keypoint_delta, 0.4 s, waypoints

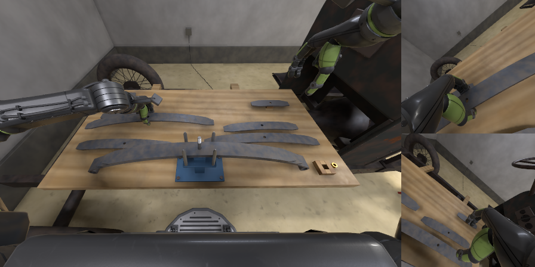R 261 187 317, 0 100 0, -2 0 100, 65, tips 15 7 124, 24 87 125, 6 87 125, -10 40 66, -22 39 59. L -212 394 385, -1 100 5, 7 5 -100, 27, tips 15 -24 124, 24 -69 125, 6 -64 125, -10 -43 56, -22 -41 51. Base. Head 0 52. Camera 467, 0 79 61, 100 0 0

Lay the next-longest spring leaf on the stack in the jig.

R501500500500500495500500504t500500500i500500500m500500500r500500499l500500500 L606407467502498512505501480t501485496i499508498m500507497r500500501l500500500
